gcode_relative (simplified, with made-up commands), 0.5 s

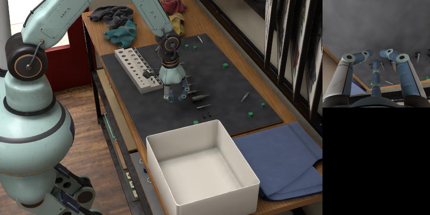R 454 -17 89, 8 -2 -100, 76 65 5, 20, tips 0 -18 147, 16 9 147, -16 9 146. Base. Camera -39 -1324 1151, 25 74 -62, 94 -34 -3

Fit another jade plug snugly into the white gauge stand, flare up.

G91 G1 X9.1 Y-106.4 Z-12.6 A-0.7 B-2.3 C1.0 S20.3
